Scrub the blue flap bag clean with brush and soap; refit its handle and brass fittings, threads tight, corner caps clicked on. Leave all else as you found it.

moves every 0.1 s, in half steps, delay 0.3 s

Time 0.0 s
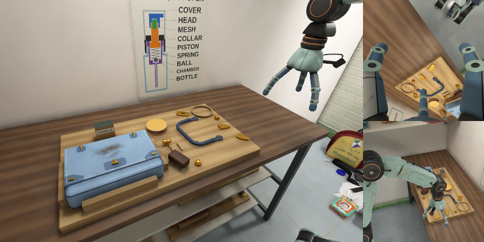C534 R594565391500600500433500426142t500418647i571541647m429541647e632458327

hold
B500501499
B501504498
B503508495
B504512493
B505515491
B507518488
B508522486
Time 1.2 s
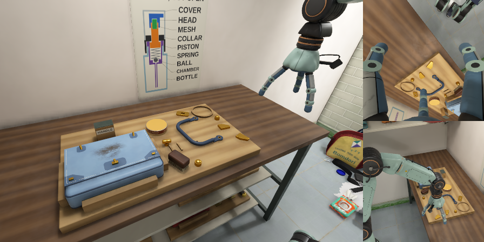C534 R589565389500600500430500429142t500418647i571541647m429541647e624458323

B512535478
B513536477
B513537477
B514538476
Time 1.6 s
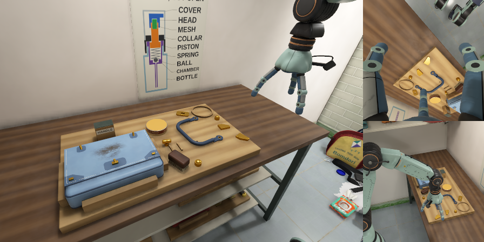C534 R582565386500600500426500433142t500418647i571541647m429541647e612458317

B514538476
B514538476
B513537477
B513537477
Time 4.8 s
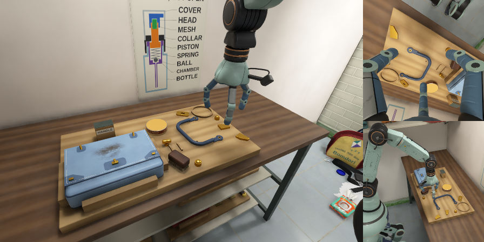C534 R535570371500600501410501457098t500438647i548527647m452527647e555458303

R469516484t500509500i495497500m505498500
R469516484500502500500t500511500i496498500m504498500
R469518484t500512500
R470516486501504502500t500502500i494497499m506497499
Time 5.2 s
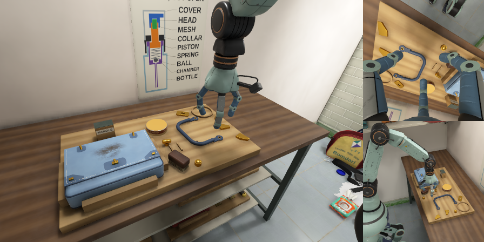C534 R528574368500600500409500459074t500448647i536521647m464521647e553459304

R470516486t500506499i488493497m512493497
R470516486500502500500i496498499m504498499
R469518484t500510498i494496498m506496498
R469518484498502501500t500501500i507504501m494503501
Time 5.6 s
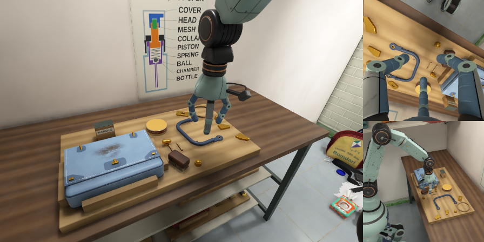C534 R521578364500600500408500461060t500460647i532519647m468519647e551460305

R470516486498504501500
R469516484
R469516484500502500500i503502501
R469518484
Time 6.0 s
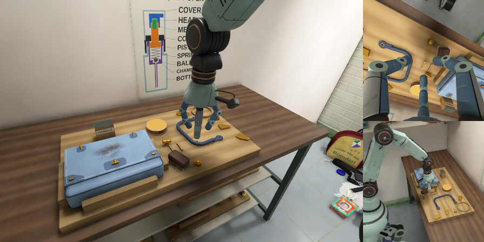C534 R515581361500600500407500462046t500466645i525515645m474515645e548461306

R470518486501504502500
R470516486
R472516484500502500500
R473514486
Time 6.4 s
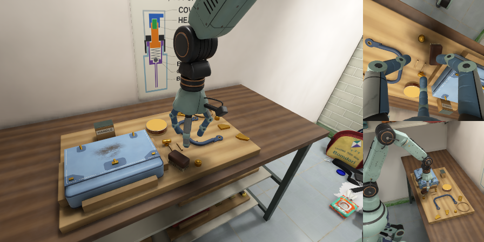C534 R508585358500600500407500464057t500463646i532519646m469518646e544462308

R480510491498502501500
R488506495
R495504497
hold
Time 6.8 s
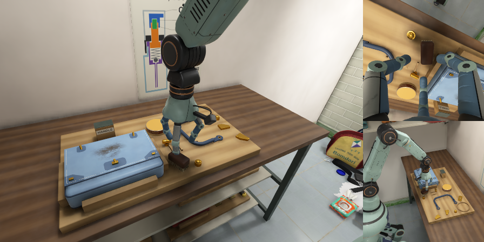C534 R502589355500600500406500466057t500463646i532519647m469518646e541464309

hold
hold
R500508500
R498518501
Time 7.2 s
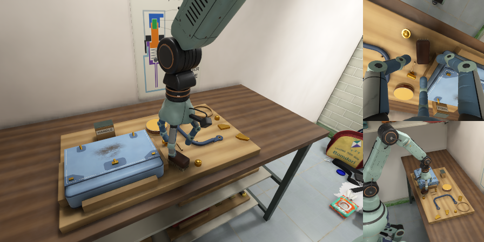C534 R500590354500600500406500466057t500463646i532519647m469518646e540465309

R498532501
R500542503
R501542502
R500536500
R500524500
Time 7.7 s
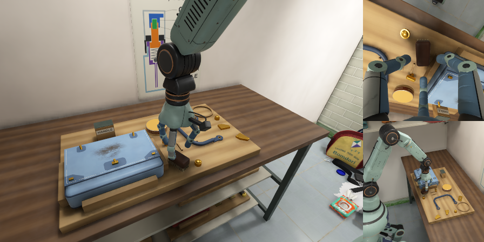C534 R500593354500600500406500466057t500463646i532519647m469518646e538466311

R500512500
R500506500
hold
hold
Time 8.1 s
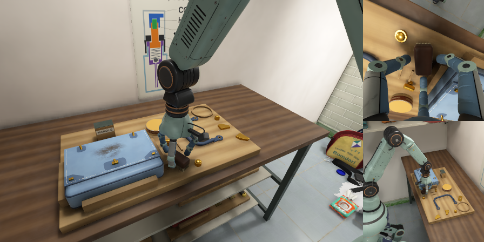C534 R500601354500600499406500466057t500463646i532519647m469518646e535470315

hold
Rt500504501i496497500m503498501
hold
Rt500504500i496497500m504498500
Rt500506500i495498500m505497500
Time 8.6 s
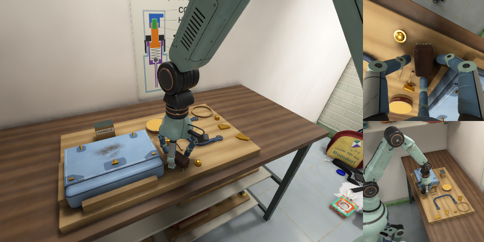C534 R500602354500600500406500466057t500463646i532519647m469518646e535470316

Rt500506500i495498500m505497500
Rt500505500i495498500
Rt500505500i496497500m505497500
Rt500506500i496497500m505497500
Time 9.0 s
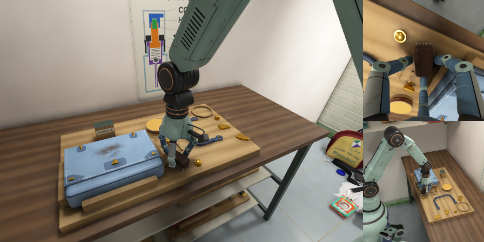C534 R500602354500600500406500466045t500470647i527515647m473515647e535470316

Rt500501500i500499500m505497500
Rt500502499i498498499m502499499
Rt500507497i491494496m508496496
Rt500513495i485491493m513493493
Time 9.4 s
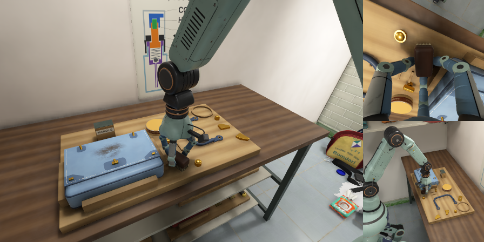C534 R500602354500600500406500466037t500474648i524514647m478513647e535470316

Rt500515494i482489491m516491492
hold
hold
Rm512493494
Ri484488492
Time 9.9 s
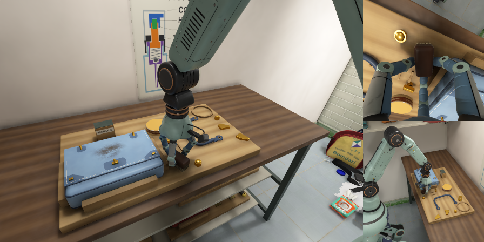C534 R500602354500600500406500466033t500475646i522514646m481511645e535470316

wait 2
R498492501
R497482505
R491468520500502500500i485487492
R483460540500506500500
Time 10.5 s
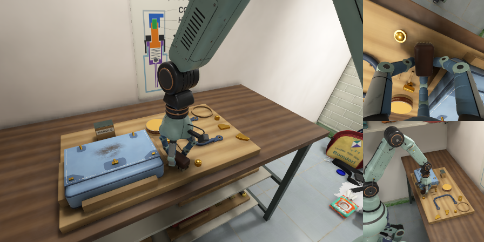C534 R500602354500600500406500466032t500475646i522514646m482511645e535470316

R471466560500508500500
R463476575500508500500
R461484584502510499500
R460488587502512499500t500514494i485486492m511494495
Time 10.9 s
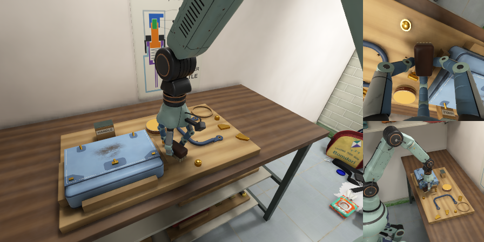C534 R497595360500600500405500469032t500475646i522514646m482511645e536469315

R459490586500510500500
R459490586501510502500
R462492583501510502500
R463492577501510502500
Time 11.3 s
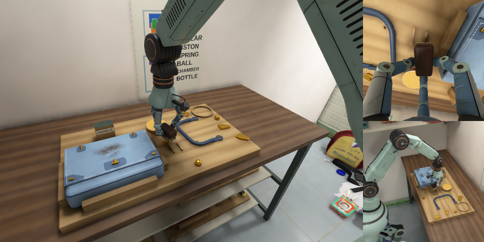C534 R489591378500600500403500476032t500475646i522514646m482511645e532476322

R472494557
R482496538503504500500
R491498518
R498500504500502500500
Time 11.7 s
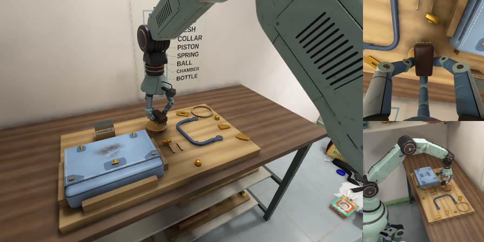C534 R480589395500600499401500483032t500475646i522514646m482511645e526487332

R500500500
Ri486485492m510494496
R500500500
R498506501
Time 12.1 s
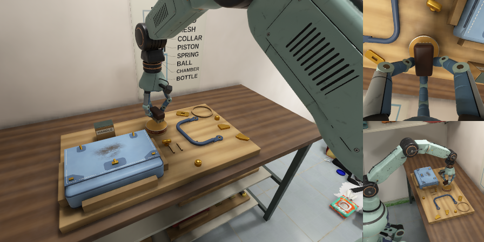C534 R479589399500600500401500485032t500475646i522514646m482511645e525492334

R497514503
R495524504
R495528504
R497526503t501514494m508494496
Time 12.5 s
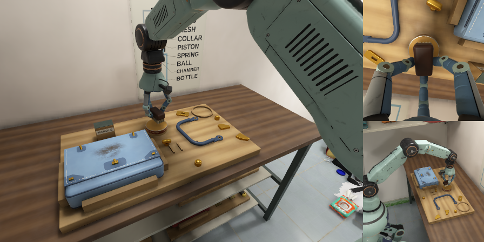C534 R479590399500600500401500485032t500475646i523513646m482511645e525492335

R498520501
R500512500
R500508500
R495506497
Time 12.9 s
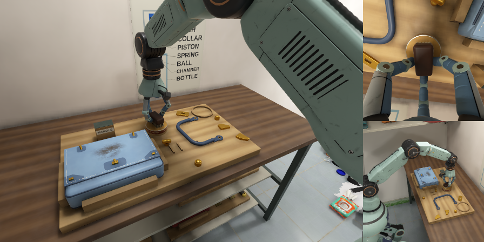C534 R478595400500600500401500485032t500475646i523513646m482511645e523495336

R492506494
R503506500
R513504510
R504504502t501515494m507495497
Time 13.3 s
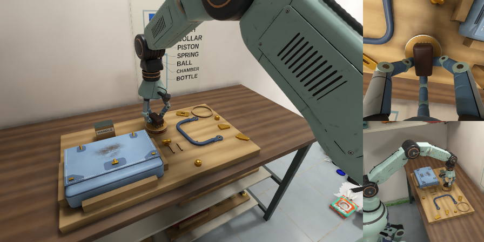C534 R477596400500600500401500485032t500475646i523513646m482510645e523496336

R490506490
R496506498
R510504510
R503504503
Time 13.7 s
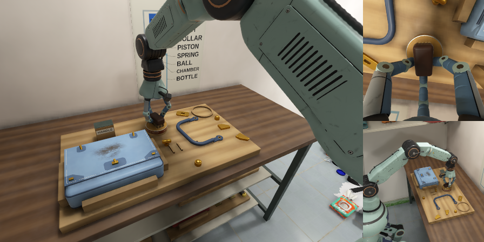C534 R478596400500600500401500485032t500475646i523513646m482510645e523496337

R490506490
R497506497
R513504510
R509504508
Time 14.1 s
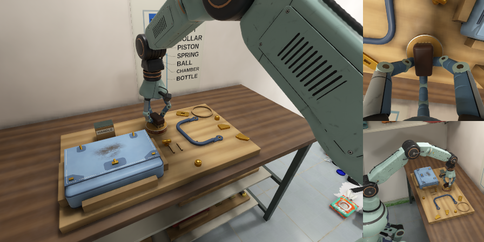C534 R478596400500600500401500485032t500475646i523513646m482510645e523496337

R497506497
R493506495
hold
hold
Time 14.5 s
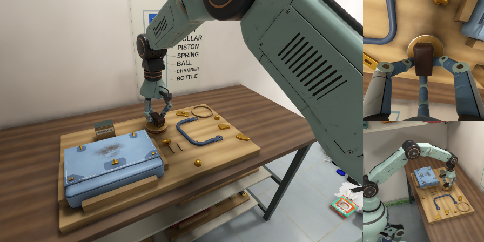C534 R479596400500600500401500485032t500475646i523513646m482510645e523496337

R496494493
R493480485500502500500
R486456470501504502500
R479436452501506502500
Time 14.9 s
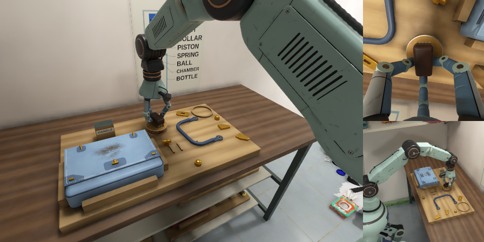C534 R478596400500600500401500485032t500475646i523513646m482510646e523496337

R472434435500510500500
R466446421499512498500t501515494i486485492m506495497
R463466411499512498500
R460484404500514500500
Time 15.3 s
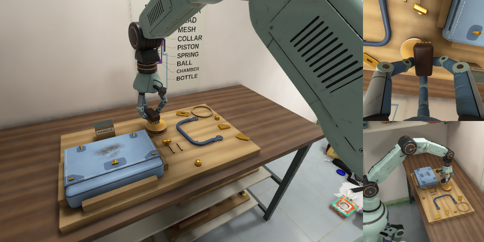C534 R474586392499600501401499488032t500475646i523513646m482510646e524489331

R460496404500514500500
R463500411497512500500
R471500430497510500500
R482500456
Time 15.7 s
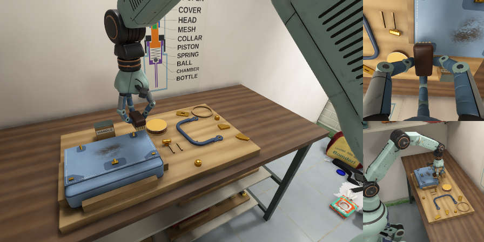C534 R466580372500600501400500499032t500475646i523513646m482510646e523479320

R491500479500502500500
hold
R500500500498500501500
hold
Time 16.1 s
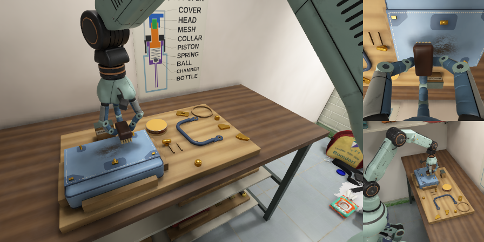C534 R461580359500600500400500504032t500475646i523513646m482510646e522476314

hold
R498510501
R498522501
R498532501
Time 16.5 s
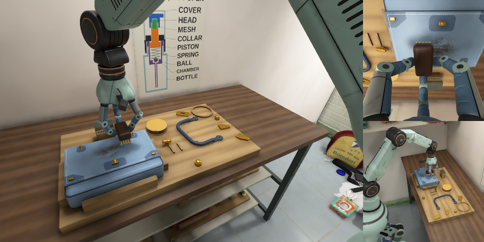C534 R461580359500600500400500505032t500475646i523513646m482510646e522476314

R497534500
R497526500
R494514499
R474506488
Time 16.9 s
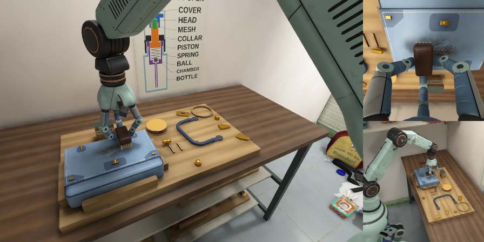C534 R460585359500600500400500505032t500475646i523513646m482510646e520478315

R452504473
R439504467
R436502467
R439502467
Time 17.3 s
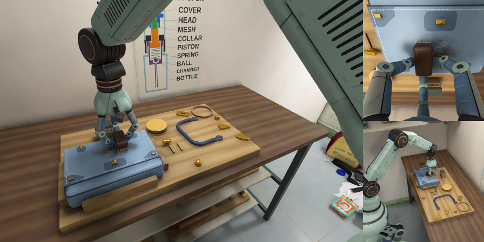C534 R456588357500600500400500505032t500475646i523513646m482510646e518480316

R446502472
R488502495
R535502518
R559502531
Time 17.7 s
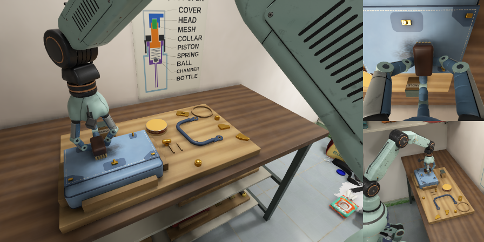C534 R443588350500600500400500505032t500475646i523513646m482510646e511484313

R565502535
R564502533
R554502528
R511502507
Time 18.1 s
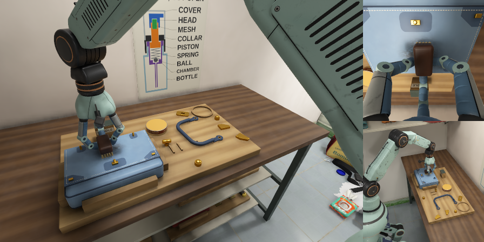C534 R450588354499600500400499505032t500475646i523513646m482510646e513483314

R465502482
R441502469
R435502465
R438502466t501515494m505495498
